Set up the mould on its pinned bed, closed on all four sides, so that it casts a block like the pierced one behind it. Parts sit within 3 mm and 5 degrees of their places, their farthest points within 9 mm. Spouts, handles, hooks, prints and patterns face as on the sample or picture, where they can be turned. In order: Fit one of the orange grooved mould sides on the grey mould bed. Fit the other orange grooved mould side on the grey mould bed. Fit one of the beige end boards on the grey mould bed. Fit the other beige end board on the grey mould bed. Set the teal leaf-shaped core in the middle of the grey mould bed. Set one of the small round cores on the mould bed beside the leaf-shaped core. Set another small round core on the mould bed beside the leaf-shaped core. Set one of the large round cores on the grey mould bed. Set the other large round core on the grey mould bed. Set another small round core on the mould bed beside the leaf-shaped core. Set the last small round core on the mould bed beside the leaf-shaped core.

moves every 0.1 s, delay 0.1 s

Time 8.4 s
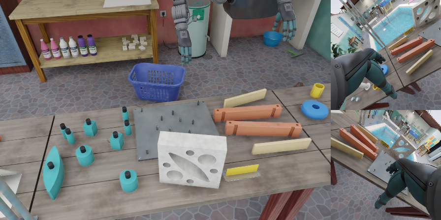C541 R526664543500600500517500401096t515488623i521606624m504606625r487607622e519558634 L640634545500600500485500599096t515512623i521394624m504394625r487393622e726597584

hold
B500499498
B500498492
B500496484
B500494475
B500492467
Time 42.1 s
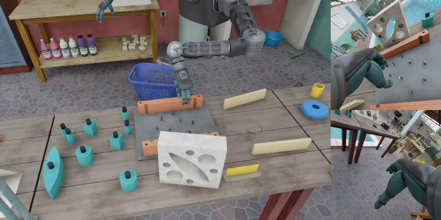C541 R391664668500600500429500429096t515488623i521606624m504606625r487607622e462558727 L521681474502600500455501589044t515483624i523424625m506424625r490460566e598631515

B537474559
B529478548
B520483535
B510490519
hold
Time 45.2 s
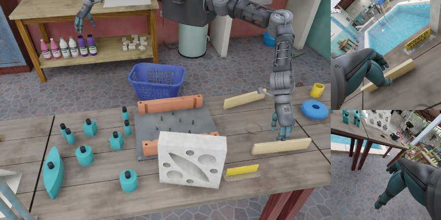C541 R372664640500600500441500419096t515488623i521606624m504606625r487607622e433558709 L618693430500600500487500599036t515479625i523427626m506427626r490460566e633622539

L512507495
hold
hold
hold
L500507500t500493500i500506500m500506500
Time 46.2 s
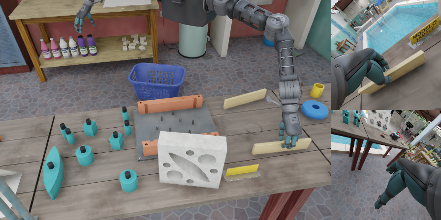C541 R372664640500600500441500419096t515488623i521606624m504606625r487607622e433558709 L622703428499600500488500599023t515472624i523433625m506433625r490460566e629625536

L500508500t500491498i500505499m500505499r500500499
Lt501485495i499508498m500508497r500500497
Lt502479493i499511497m500510496r500500497
L500500500t501487496i499507498m500506498r500500497
Lt500496499i499504499m500503499r500500497
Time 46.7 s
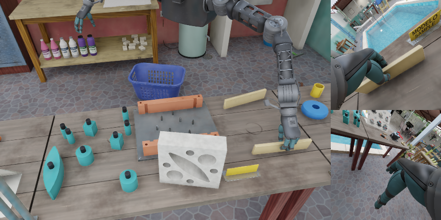C541 R372664640500600500441500419096t515488623i521606624m504606625r487607622e433558709 L623706428500600501488499599009t516463622i523439624m506438624r490460563e629626536

Lt500498500i500502500m500502500
Lt500501500i500501500m500501500r500500497
Lt500501500i501500500m500499500r500499497
L499500499t500502500i500499500m500499500r500499498
Li500500501r500499500
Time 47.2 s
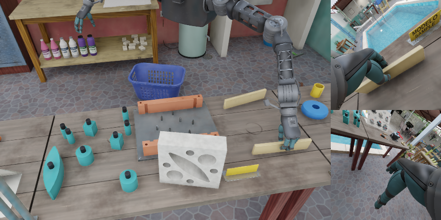C541 R372664640500600500441500419096t515488623i521606624m504606625r487607622e433558709 L623706428500600501488499599012t515466623i524438625m506438624r490459559e628626535

Lt500501501r500500502
L500500500t500501501i499500500r500500503
Lt500503501i500498500m500499501r500502507
Lr500501506
Lt500496501i501505500m500504501
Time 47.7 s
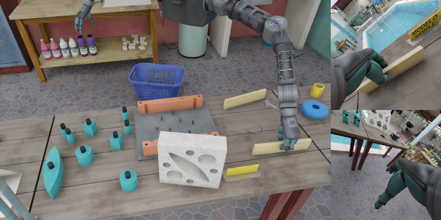C541 R372664640500600500441500419096t515488623i521606624m504606625r487607622e433558709 L622706427500600501489499599016t515468624i523437625m506437625r490460563e628627535

Lt500496500i500505500
Lt500495500i500506500m500505500
Lt500498499i500502499m500501499
Lt500493498i499504499m500503499r500500499
Lt501487496i499506498m499505498r500500497
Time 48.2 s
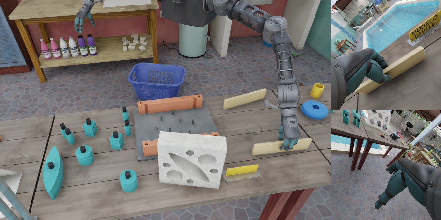C541 R372664640500600500441500419096t515488623i521606624m504606625r487607622e433558709 L622706427500600501489499599011t515467625i524441626m507440626r490460566e628627535

Lt501484495i498508498m499507497
Li499508497r500500497
Lm500507497r500500497
Lt502485495
Lr500500497
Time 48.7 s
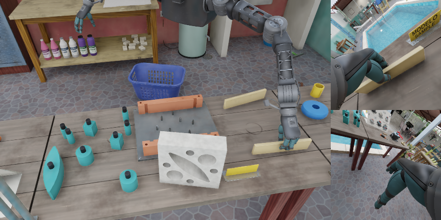C541 R372664640500600500441500419096t515488623i521606624m504606625r487607622e433558709 L622706427500600501488499599009t515465624i524441625m506441625r490460562e628627535

hold
Lr500499497
L500496500
L500490500
L501479500r500499498
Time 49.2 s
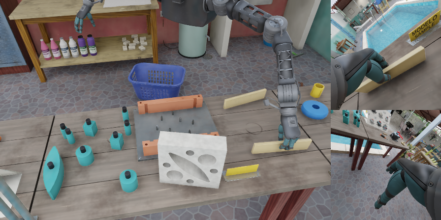C541 R372664640500600500441500419096t515488623i521606624m504606625r487607622e433558709 L622705428500600501489499599009t515465624i524441625m506441625r490459558e629626536

L501466499
L497455500
L491451502500501500500
L478460505500505500500
L460477508500509500500
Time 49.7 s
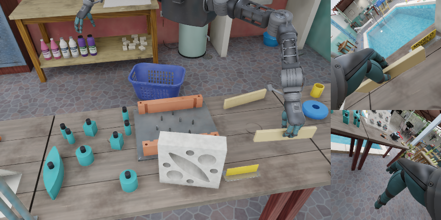C541 R372664640500600500441500419096t515488623i521606624m504606625r487607622e433558709 L618683429501600500492500600009t515465624i524441625m506441625r490458556e634619540

L448491510500513501500
L445497511500517501500
L446498511500519500500
L446498511500519500500
L446499511500518500500
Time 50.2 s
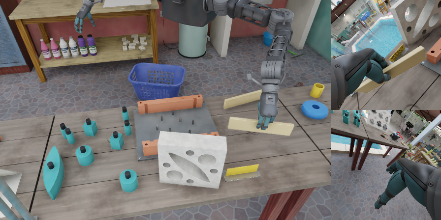C541 R372664640500600500441500419096t515488623i521606624m504606625r487607622e433558709 L589680435501600500522500597009t515465624i524441625m506441625r490458556e633619539

L446499511500518500500
L446498511500519501500
L446497511500519501500
L446498511500518500500e485504488
L446498511500518500500
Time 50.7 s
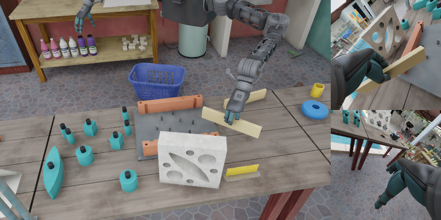C541 R372664640500600500441500419096t515488623i521606624m504606625r487607622e433558709 L560680442501600499554500584009t515465624i524441625m506441625r490458556e627623534

L446497510500519500500
L446498511500519500500
L446497511500518501500
L446497511500518501500
L446498511500518500500
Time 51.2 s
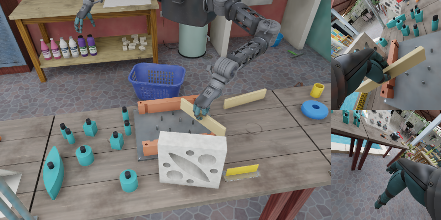C541 R372664640500600500441500419096t515488623i521606624m504606625r487607622e433558709 L531679448500600499580501560009t515465624i524441625m506441625r490458556e613627526

L446498511500518500500e465505485
L446498511500518500500
L446497511500519500500
L446498511500518500500
L446498511500516501500
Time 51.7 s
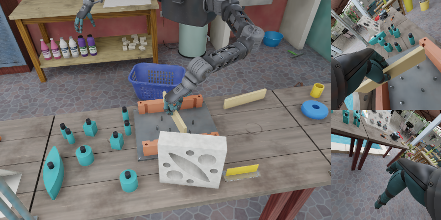C541 R372664640500600500441500419096t515488623i521606624m504606625r487607622e433558709 L501678455500600499596501529009t515465624i524441625m506441625r490458556e592631519

L448501511500512500500
L449506510500508500500e456501498
L460514508
L479520504499501500500
L494519502
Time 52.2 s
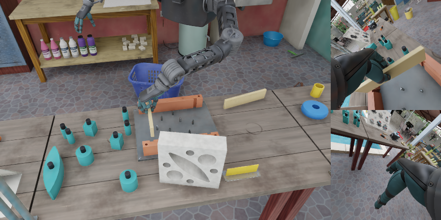C541 R372664640500600500441500419096t515488623i521606624m504606625r487607622e433558709 L479683459499600499599501516009t515465624i524441625m506441625r490458556e571633518

hold
L500501500
L500499499
hold
L499501500
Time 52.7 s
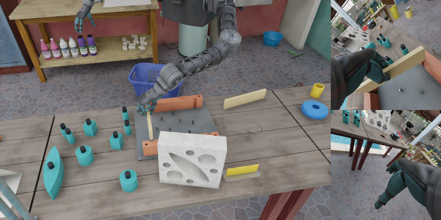C541 R372664640500600500441500419096t515488623i521606624m504606625r487607622e433558709 L479686459499600499599501516009t515465624i524441625m506441625r490458556e571634518

L498503500499499500500
L498505500
L500505500
L500505499t503485495i498508497r500499500
L500507499
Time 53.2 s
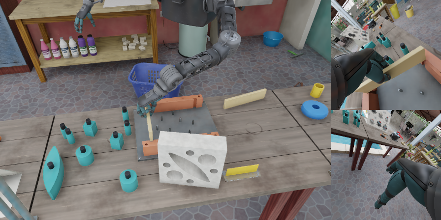C541 R372664640500600500441500419096t515488623i521606624m504606625r487607622e433558709 L478688459499600498599501517009t515465624i524441625m506441625r490458556e571635519

L500507500
hold
L500501500
hold
hold
L500507500
